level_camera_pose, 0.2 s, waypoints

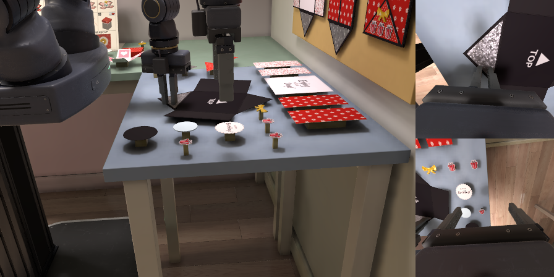R 18 172 578, 0 100 0, 6 0 -100, 110. L -109 300 872, 0 100 0, 96 0 -27, 13. Camera 313, -2 43 90, 100 4 0
R504543395500600500506500400110 L473575468500600500596500473013

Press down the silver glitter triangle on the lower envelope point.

R504543394500600500506500400110 L473572468500600500596500473014
